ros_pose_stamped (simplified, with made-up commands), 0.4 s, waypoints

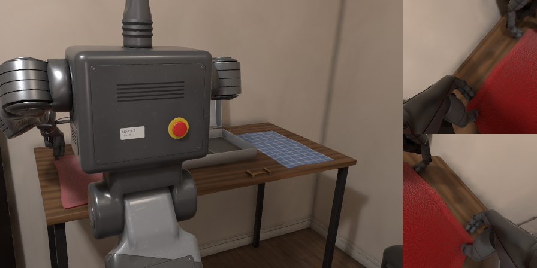R 680 -132 16, -1 0 -100, 96 26 -1, 30, tips 15 24 124, 24 70 125, 7 70 125, -10 40 66, -21 39 60. L 684 123 16, -1 1 -100, -95 32 1, 30, tips 14 -24 124, 23 -69 126, 7 -69 125, -10 -40 66, -21 -39 60. Base. Camera -786 239 560, 85 -44 -30, -45 -89 4
right_pose: {position: {x: 0.6802, y: -0.1323, z: 0.0160}, orientation: {x: -0.606, y: -0.795, z: 0.005, w: 0.003}}
right_gripper: {position: 0.0303}
right_thumb: {thumb_x: 0.0148, thumb_y: 0.0243, thumb_z: 0.1244}
right_index: {index_x: 0.0237, index_y: 0.0696, index_z: 0.1254}
right_middle: {middle_x: 0.0066, middle_y: 0.0696, middle_z: 0.1251}
right_ring: {ring_x: -0.0099, ring_y: 0.0403, ring_z: 0.0656}
right_little: {little_x: -0.0214, little_y: 0.0393, little_z: 0.0597}
left_pose: {position: {x: 0.6840, y: 0.1233, z: 0.0157}, orientation: {x: 0.585, y: -0.811, z: -0.006, w: 0.001}}
left_gripper: {position: 0.0298}
left_thumb: {thumb_x: 0.0141, thumb_y: -0.0241, thumb_z: 0.1242}
left_index: {index_x: 0.0234, index_y: -0.0689, index_z: 0.1255}
left_middle: {middle_x: 0.0066, middle_y: -0.0689, middle_z: 0.1251}
left_ring: {ring_x: -0.0098, ring_y: -0.0404, ring_z: 0.0659}
left_little: {little_x: -0.0215, little_y: -0.0391, little_z: 0.0597}
base: {forward: 0.0000, left: 0.0000, turn_left: 0.000}

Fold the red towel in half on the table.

right_pose: {position: {x: 0.6801, y: -0.1323, z: 0.0109}, orientation: {x: -0.606, y: -0.796, z: 0.005, w: 0.004}}
right_gripper: {position: 0.0212}
right_thumb: {thumb_x: 0.0148, thumb_y: 0.0255, thumb_z: 0.1246}
right_index: {index_x: 0.0238, index_y: 0.0620, index_z: 0.1254}
right_middle: {middle_x: 0.0066, middle_y: 0.0626, middle_z: 0.1251}
right_ring: {ring_x: -0.0100, ring_y: 0.0403, ring_z: 0.0654}
right_little: {little_x: -0.0210, little_y: 0.0394, little_z: 0.0601}
left_pose: {position: {x: 0.6838, y: 0.1237, z: 0.0107}, orientation: {x: 0.585, y: -0.811, z: -0.007, w: 0.002}}
left_gripper: {position: 0.0209}
left_thumb: {thumb_x: 0.0151, thumb_y: -0.0243, thumb_z: 0.1243}
left_index: {index_x: 0.0234, index_y: -0.0604, index_z: 0.1256}
left_middle: {middle_x: 0.0066, middle_y: -0.0618, middle_z: 0.1251}
left_ring: {ring_x: -0.0098, ring_y: -0.0404, ring_z: 0.0660}
left_little: {little_x: -0.0213, little_y: -0.0391, little_z: 0.0598}
